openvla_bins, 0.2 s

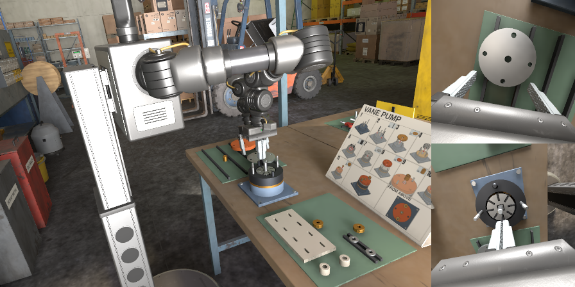R 166 43 1065, 11 92 37, -93 22 -29, 3. L 183 26 1344, 19 97 14, -93 23 -30, 110. Base. Camera 575, -11 -92 -37

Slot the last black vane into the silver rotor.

128 133 130 128 128 128 0 128 128 128 128 128 128 255 128 128 128
